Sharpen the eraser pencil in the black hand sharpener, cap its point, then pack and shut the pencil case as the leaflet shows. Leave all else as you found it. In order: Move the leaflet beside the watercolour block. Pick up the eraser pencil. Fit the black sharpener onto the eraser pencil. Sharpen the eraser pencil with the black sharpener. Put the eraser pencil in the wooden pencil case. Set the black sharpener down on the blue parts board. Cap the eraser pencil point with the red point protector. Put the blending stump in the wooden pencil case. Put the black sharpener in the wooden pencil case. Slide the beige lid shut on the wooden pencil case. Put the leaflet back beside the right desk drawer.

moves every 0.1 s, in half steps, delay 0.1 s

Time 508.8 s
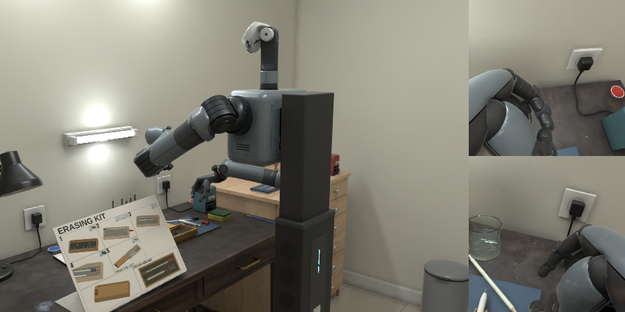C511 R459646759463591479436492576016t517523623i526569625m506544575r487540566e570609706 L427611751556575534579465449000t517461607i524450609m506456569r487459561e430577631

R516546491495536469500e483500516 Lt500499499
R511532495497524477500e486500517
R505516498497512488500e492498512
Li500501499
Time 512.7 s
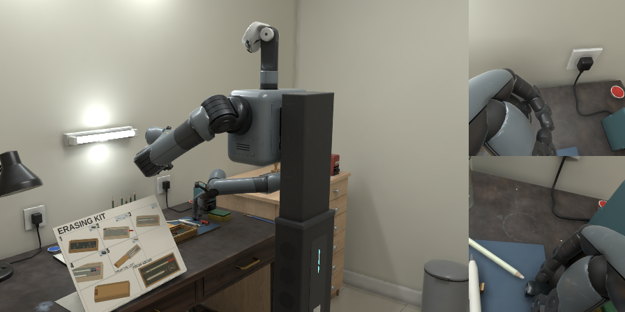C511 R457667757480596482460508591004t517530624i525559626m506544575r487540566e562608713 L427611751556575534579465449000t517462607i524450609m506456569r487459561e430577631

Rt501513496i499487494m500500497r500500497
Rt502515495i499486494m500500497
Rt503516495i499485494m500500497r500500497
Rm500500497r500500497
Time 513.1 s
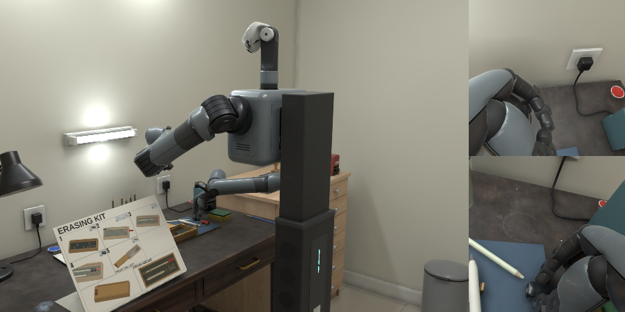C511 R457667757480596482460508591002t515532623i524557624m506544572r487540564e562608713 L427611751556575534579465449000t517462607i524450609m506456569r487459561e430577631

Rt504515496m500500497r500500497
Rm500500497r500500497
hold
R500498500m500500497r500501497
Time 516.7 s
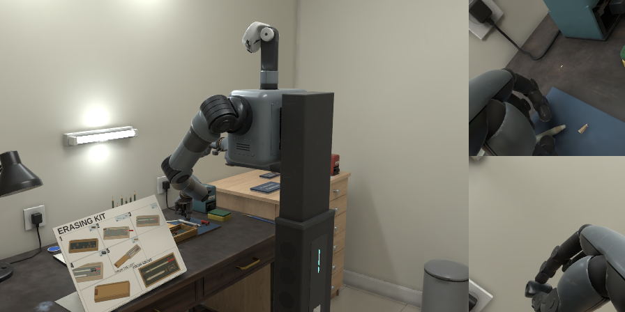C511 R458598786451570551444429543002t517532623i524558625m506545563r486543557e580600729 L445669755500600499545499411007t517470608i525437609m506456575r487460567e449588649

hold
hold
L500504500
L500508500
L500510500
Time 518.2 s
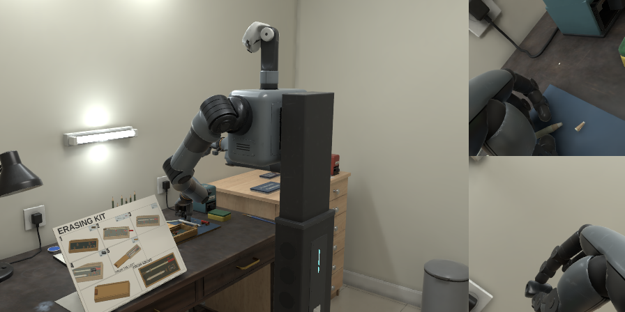C511 R458598785451570551444429543002t517532623i524558625m506545563r486543557e580600729 L445671755500600500545500411007t517470608i525437609m506456575r487460567e451588649

hold
L499502498i499505500
Lt500498500i499505500
L500504500t500498500i500505500
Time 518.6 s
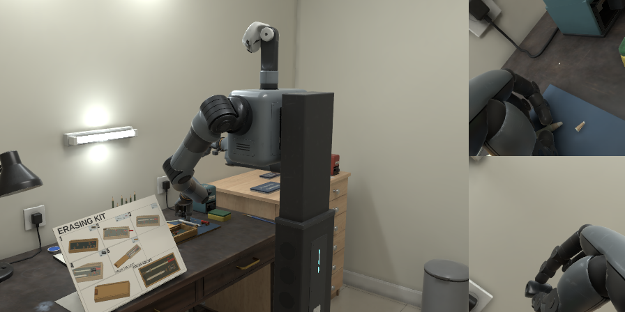C511 R458598785451570551444429543002t517532623i524558625m506545563r486543557e580600729 L445671755500600500545500411000t517464608i525443609m506456575r487460567e451588649

L500504500t500497500i500502500
Lt501498498i500503498m500500499r500500499
Lm500500498r500500498
L500502500t501497498i500504498
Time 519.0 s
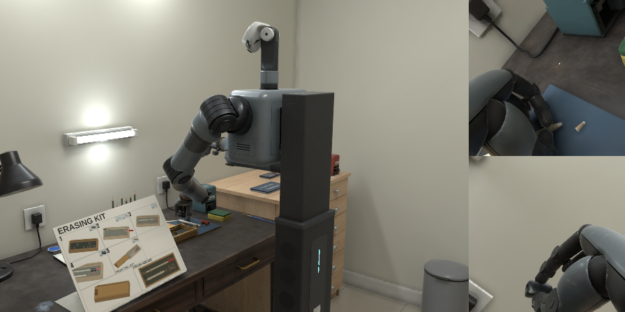C511 R458598785451570551444429543002t517532623i524558625m506545563r486543557e580600729 L445671755500600500545500411000t517463607i525446608m506456574r487460566e451588649

Lm500500498r500500498
hold
Lt501495498i500504498m500500498
hold
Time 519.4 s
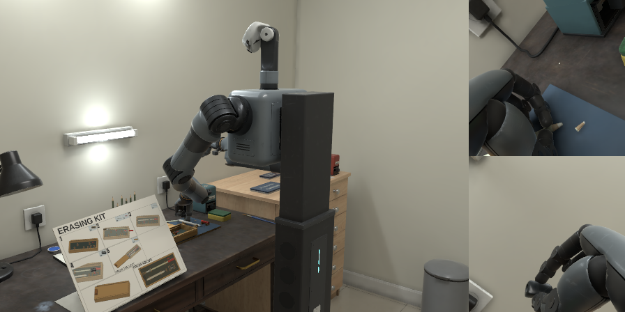C511 R458598785451570551444429543002t517532623i524558625m506545563r486543557e580600729 L445671755500600500545500411000t517463607i525446608m506456572r487460564e451588649

L500500500t501494498i500506497r500499499
L503496501502498499500m500500499
L510496507503492497500t501493497i499507496r500500499
L515498515503488492500i499508496m500500499r500500499
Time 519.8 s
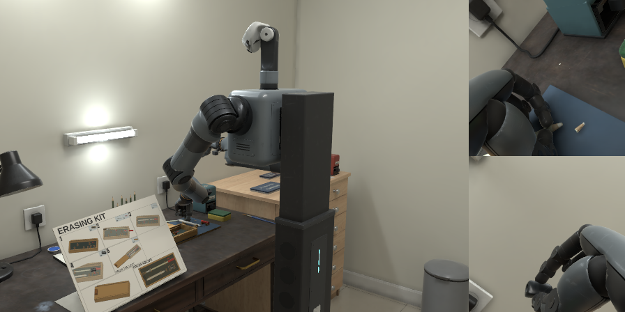C511 R458598785451570551444429543002t517532623i524558625m506545563r486543557e580600729 L445671755501600501547500411000t517463607i525446609m506456570r487459563e451589649

L520498520502486490500
L522498519502486490500t501491496i499509494m500500499r500500499
L522500519505486491500
L520500520505486491500t502490495i499510493m500500499r500500499
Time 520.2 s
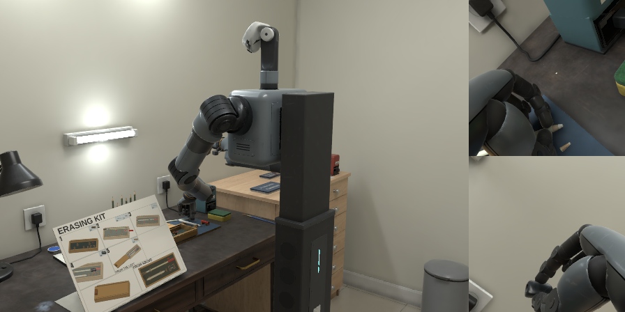C511 R458598786451570551444429543002t517532623i524558625m506545563r486543557e580600729 L450671759508600503555498417000t517463607i524447609m506456569r487459562e455589652

L522500521505488491500
L522500519507490490500t503489495i499511492m500500499
L518502516505492491500
L512500512504494494500t503488495i499512492m500500499r500500499e506492513
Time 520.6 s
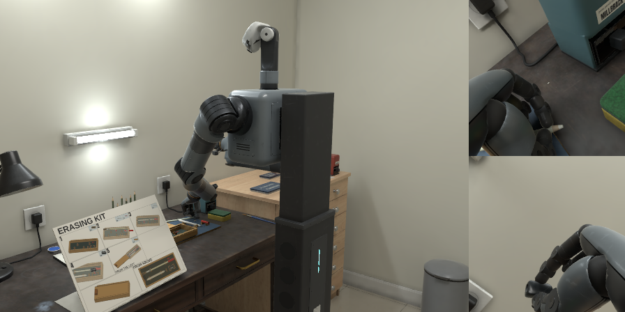C511 R458598785451570551444429543002t517532623i524558625m506545563r486543557e580600729 L455671763515599508562497422000t516462607i524447609m506456568r487459561e460590656

L505500506e497492508
L501500502t503487494i499513491m500500499
Lt504486493i499514490r500499499
hold
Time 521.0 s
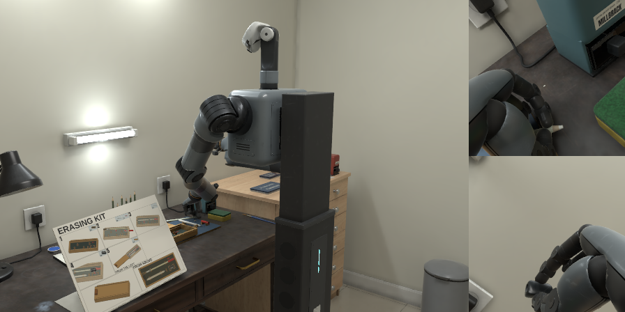C511 R458598785451570551444429543002t517532623i524558625m506545563r486543557e580600729 L456671765516598509564497423000t516462607i524447609m506456567r487459560e461589657

Lt503488494i499512491
Lt501496498i500505497r500501500
Lt500501500i500499500
hold
Lt500502500i500498500
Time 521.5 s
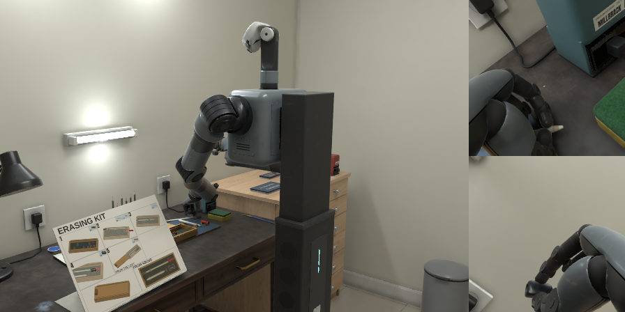C511 R458598785451570551444429543002t517532623i524558625m506545563r486543557e580600729 L456671765516598509564497423000t516462607i525446609m506456567r487459560e461589657

Lt500503500i500497500
Lt500505500i500494500m500500501r500500501
Lt501506500i501493500m500500504r500500504
Lt501504500m500500505r500501505
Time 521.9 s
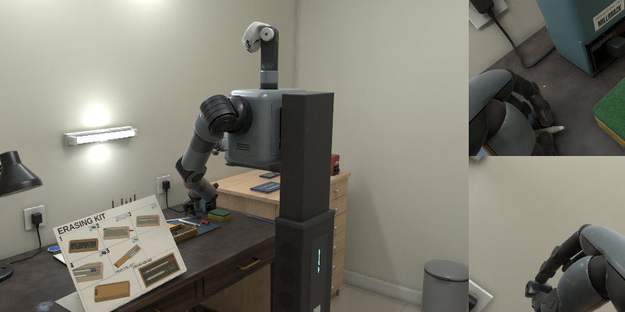C511 R458598785451570551444429543002t517532623i524558625m506545563r486543557e580600729 L456671765516598509564497423000t516466607i525442609m506456567r487459560e461589657

Lm500500505r500501505
Lr500500503
L499494498m500500502
L497486497
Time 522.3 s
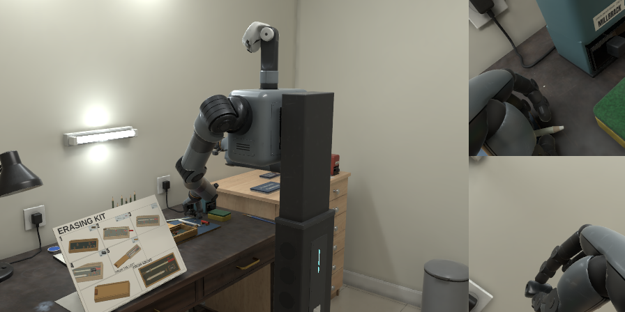C511 R458598785451570551444429543002t517532623i524558625m506545563r486543557e580600729 L456671765516598509564497423007t517470607i525437609m506456573r487460566e461589657

L486482493498500501500m500500501
L476484485497500503500
L467488480497500508500
L460494474495500509500
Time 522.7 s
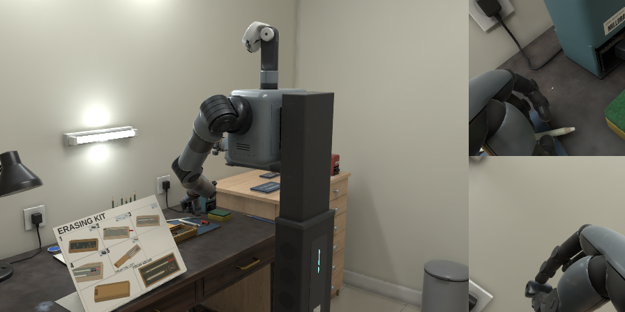C511 R458598786451570551444429543002t517532623i524558625m506545563r486543557e580600729 L453667763515599508564497423007t517470607i525437609m506456575r487460566e457589655

L457496473493500510500
L457496473494500511500
L467496480495502509500
L473498484496500506500
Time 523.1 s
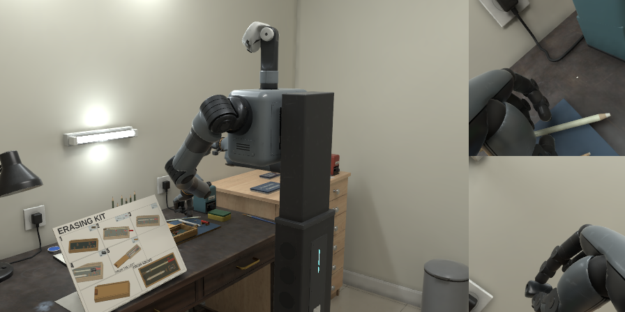C511 R458598785451570551444429543002t517532623i524558625m506545563r486543557e580600729 L444666757507600505564499423007t517470607i525437609m506456575r487460566e452589650

L485498491
hold
hold
L500500511497510503500
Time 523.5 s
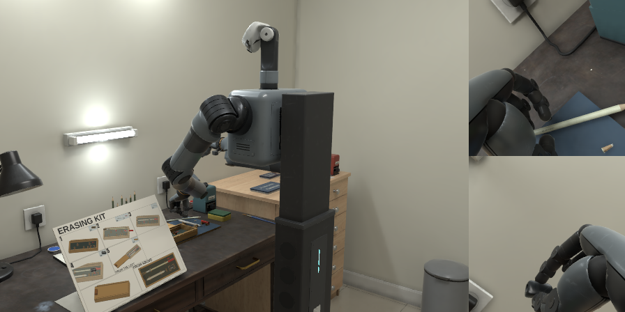C511 R458598785451570551444429543002t517532623i524558625m506545563r486543557e580600729 L440666755504600503564500423007t517470607i525437609m506456575r487460566e450588649

L499502518495520509500
L500512515497518508500
L499522507499510503500
L500514504
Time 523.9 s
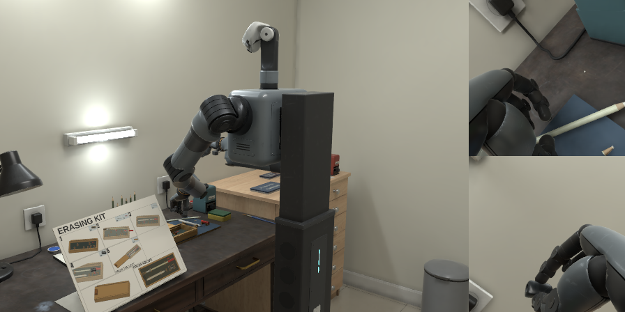C511 R458598786451570551444429543002t517532623i524558625m506545563r486543557e580600729 L440667758500600500556500417007t517470607i525437609m506456575r487460566e451587652

hold
hold
hold
hold
L500504500
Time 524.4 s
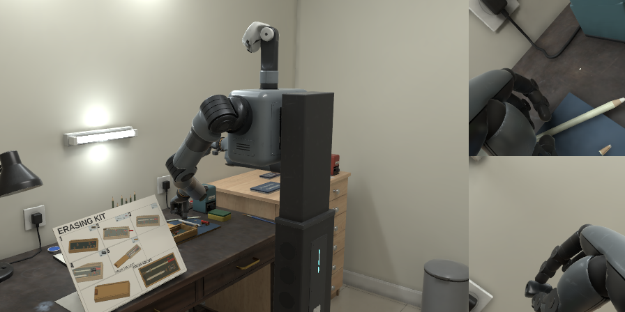C511 R458598785451570551444429543002t517532623i524558625m506545563r486543557e580600729 L440669758500600500554500416007t517470607i525437609m506456575r487460566e453587653

L500510500
L502510499
L500510500
L500510500
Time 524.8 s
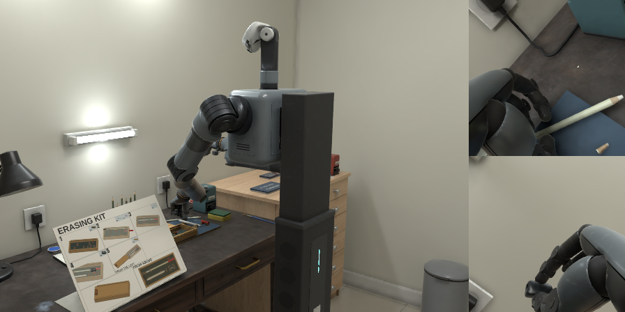C511 R458598785451570551444429543002t517532623i524558625m506545563r486543557e580600729 L440671758500600500554500416007t517470607i525437609m506456575r487460566e454587654

L500500500
hold
hold
hold
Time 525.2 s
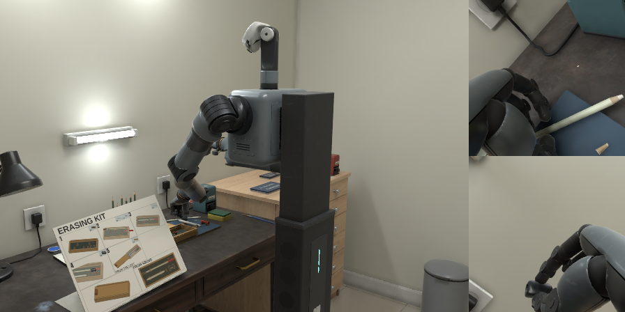C511 R458598785451570551444429543002t517532623i524558625m506545563r486543557e580600729 L440671758500600501554500416007t517470607i525438609m506456575r487460566e454587654

hold
hold
Li500501500
L499500498t500496501i499505500
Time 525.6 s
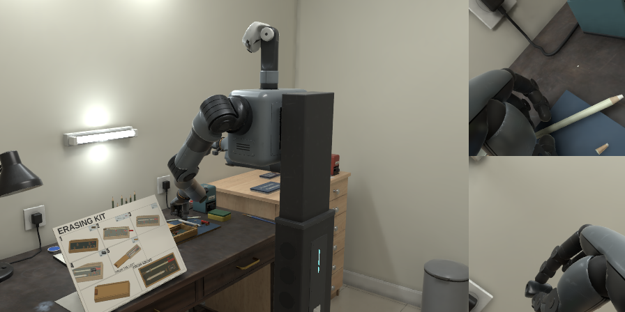C511 R458598785451570551444429543002t517532623i524558625m506545563r486543557e580600729 L440671758500600501555500416007t517470607i525437609m506456575r487460566e454587654

hold
L500500500498500501500t500496500i499505500
Lt500497500i499505500
Lt500497500i499505500
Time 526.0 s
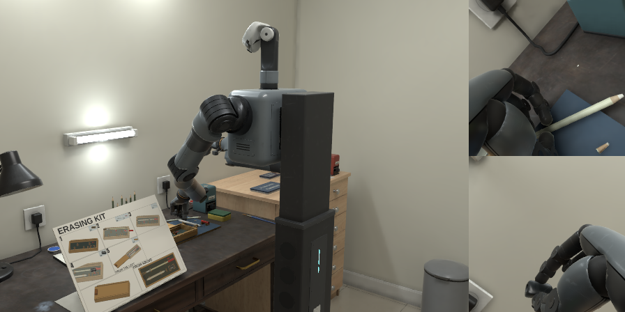C511 R458598785451570551444429543002t517532623i524558625m506545563r486543557e580600729 L440671758500600500555500416000t517466608i525443609m506456575r487460566e454587654

L500502500t500497500i499505500
Lt501500499i500501499
Lt501497498i500503497m500500499r500500499
Lt501496498i500504497m500500498
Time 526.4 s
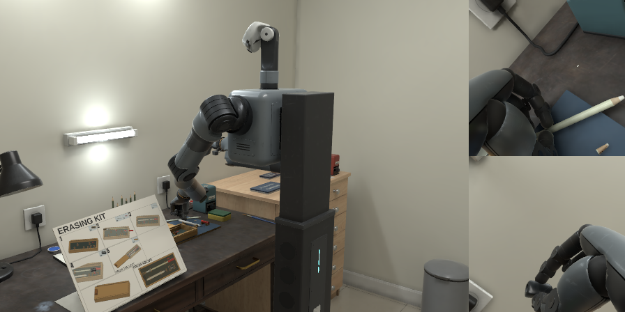C511 R458598785451570551444429543002t517532623i524558625m506545563r486543557e580600729 L440671758500600500555500416000t517465608i525447609m506456575r487460566e455587655

Lr500500498
Li500504499m500500498
hold
hold
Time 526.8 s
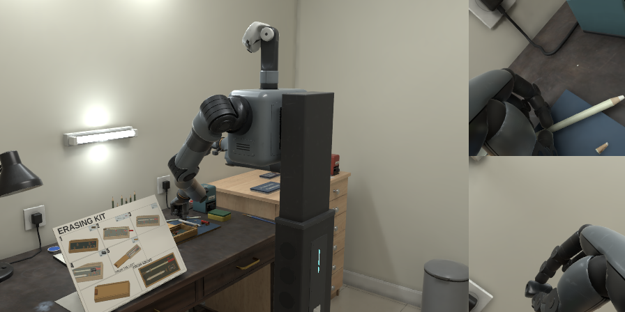C511 R458598785451570551444429543002t517532623i524558625m506545563r486543557e580600729 L440671758500600500555500416000t517464607i524447609m506456572r487460564e455587655

hold
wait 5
L501496497
L503488497
L504476498500498500500
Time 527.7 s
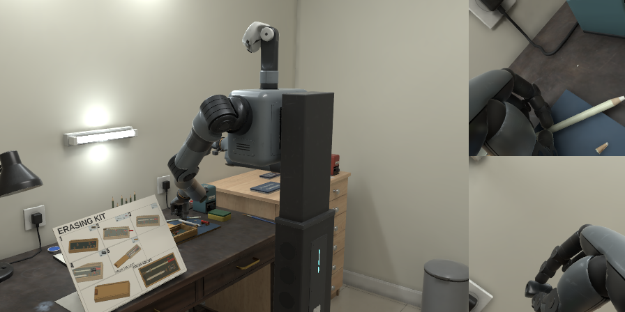C511 R458598785451570551444429543002t517532623i524558625m506545563r486543557e580600729 L440671758500600500555500416000t517464607i524447609m506456572r487460564e454587654

L505466496500494500500t501495498i500505497m500500499r500500499
L506454493502488499500
L505444491500484496500t501494498i500506496
L499434492501484488500
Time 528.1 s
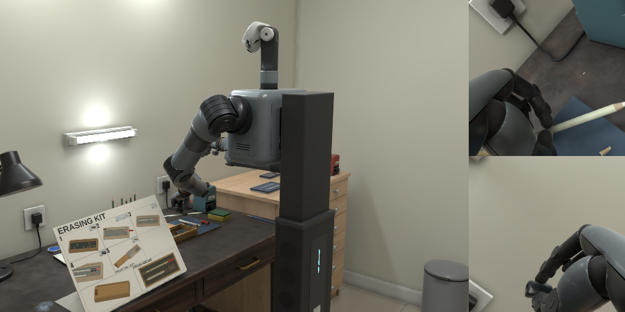C511 R458598786451570551444429543002t517532623i524558625m506545563r486543557e580600729 L441664757500600501559500419000t517464607i524447609m506456571r487460563e450587650

L486426493503484481500t501493497i499508495m500500499r500500499e463486477
L476422491503486477500e460480479
L473420493504486474500t502492496i499509494m500500499r500499499e464480479
R499500498 L472420491505486472500e469482479
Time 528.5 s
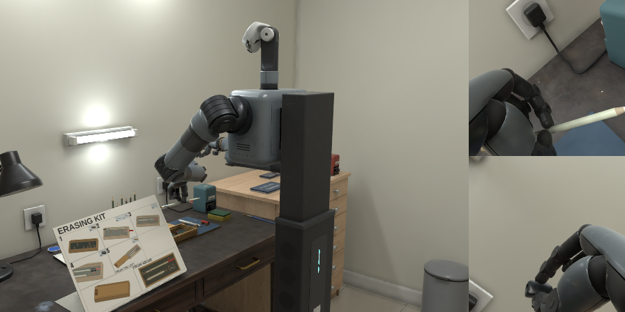C511 R458598786451570551444429543002t517532623i524558625m506545563r486543557e580600729 L439648755512599503567494426000t516463607i524448609m506456570r487460563e443585645

R498500495 L474420492505486472500t502491496i499510493m500500499r500500499e472482482
R489496485 L473420493503486472500e474482485
R477492473 L473420493503486472500t503490496i499511493m500500499r500500499e476482486
R471492465 L472420491506486473500e477482488
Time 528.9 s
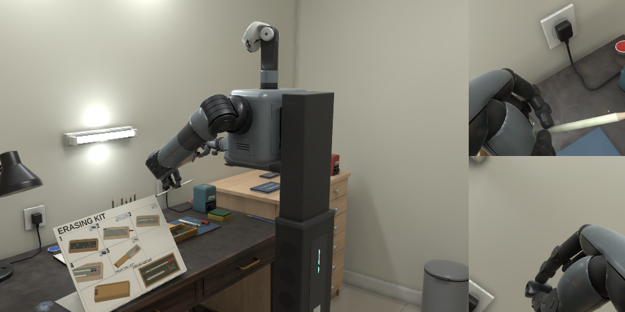C511 R457598784451570551444429543002t517532623i524558625m506545563r486543557e579601729 L434630753532594509572482434000t516463607i524448609m506456569r487459562e437581641

R470492463 L472420491506486473500t504489495i499512491m500500499
R470492463 L477438493504490479500
R471492465 L487464495501494487500t504488494i499513490m500500499r500500499
R475492469 L496484500
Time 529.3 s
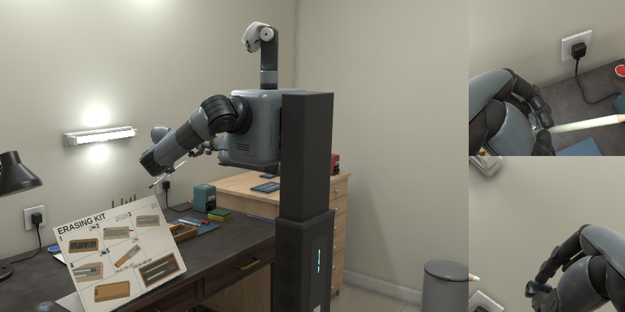C511 R450596776451570552444429543002t517532623i524558625m506545563r486543557e573603727 L428613752548586517574470440000t516463607i524448609m506456568r487459561e433578638

R481494478 Lt504487493i499514489m500500499
R490496487 L500498500500500500500
Lt504486493i499515488m500500499r500499499
R499500498
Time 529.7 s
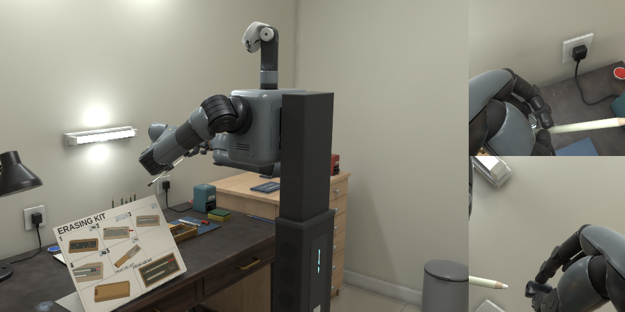C511 R446595771451570552444429543002t517532623i524558625m506545563r486543557e569604726 L428611752550585517574468441000t516462607i524448609m506456567r487459560e432577638

Lt505485493i499516488
R500500500
L501500502497496499500t505487494i499514489m500500499
L501500502493492499500t505490496i499512492
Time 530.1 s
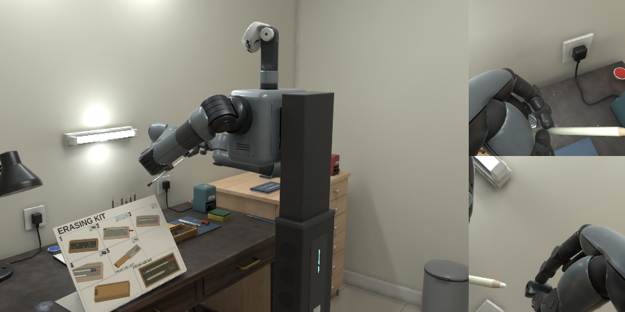C511 R446595771451570552444429543002t517532623i524558625m506545563r486543557e569604726 L428611752550585517574468441000t515462607i524448609m506456567r487458559e432577638

L502498499489488496500t504493497i499509493m500500501
L502498499487484495500t504496499i499506496m500500502r500501501
L500500500485484496500t504498499i500505496m500500503r500501502
L501498502485484496500
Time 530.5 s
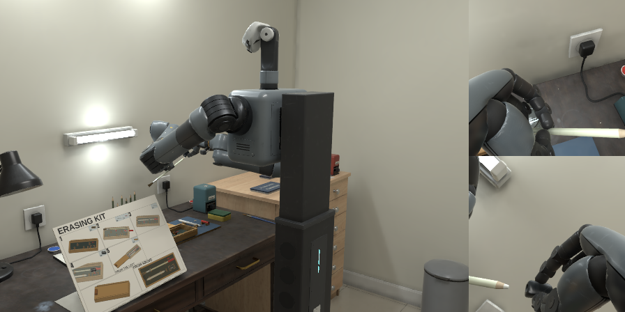C511 R446595771451570552444429543002t517532623i524558625m506545563r486543557e569604726 L428611752551585515578462450000t515462607i524448609m506456567r487458559e433576641

L501498502485482496500m500500503r500500503
L502498499482482495500
L502498499485486496500t502494498
L502498499490490498500i499506496
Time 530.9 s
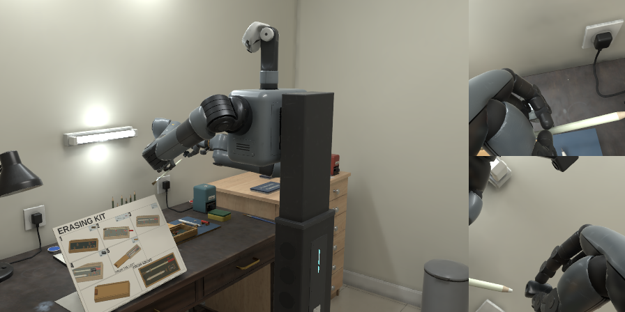C511 R446595771451570552444429543002t517532623i524558625m506545563r486543557e569604726 L428611752552584512582454466000t517464608i524448609m506456570r487459563e434574647

L502498499495494498500
L500500500t503493497i500508495m500500499r500500499
hold
Lt503491497i499509494
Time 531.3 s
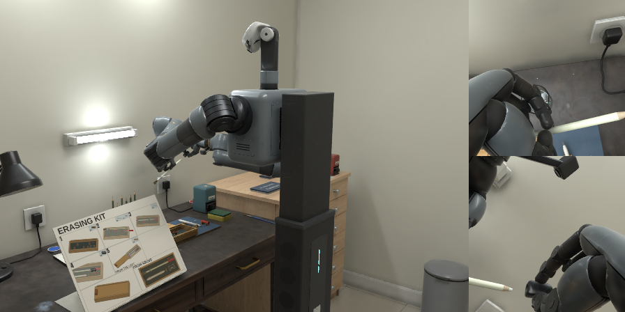C511 R446595771451570552444429543002t517532623i524558625m506545563r486543557e569604726 L429611752553584511583451472000t517464608i524448609m506456571r487459563e435573649

hold
L500500500504504500500t503490496i499510493m500500499r500500499
L498498501509510500500
L497498499511512500500t503490495i499511492
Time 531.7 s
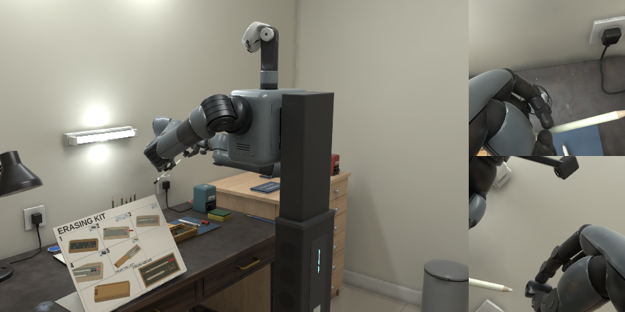C511 R446595771451570551444429543002t517532623i524558625m506545563r486543557e569604726 L429611752553584511582451470000t517463608i524448610m506456570r487459562e435573649

L498498501513512499500
L501500502513512499500t503488495i499512491m500500499r500500499
L500502500510512498500
L500500500508508499500t504487494i499514490m500500499
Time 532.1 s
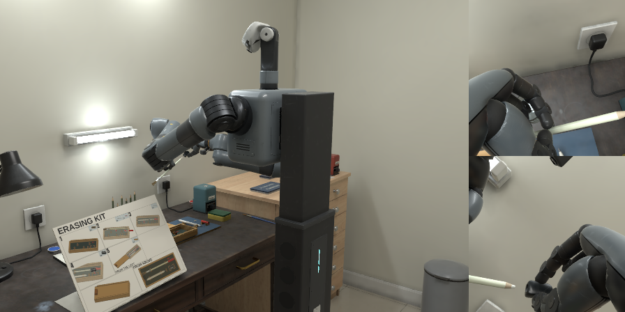C511 R446595771451570551444429543002t517532623i524558625m506545563r486543557e569604726 L428611752555583513579454459000t516463608i524448610m506456569r487459561e434575645

hold
L500500500t504487493i499515488m500500499r500500499
hold
Lt505486492i499516487m500500499
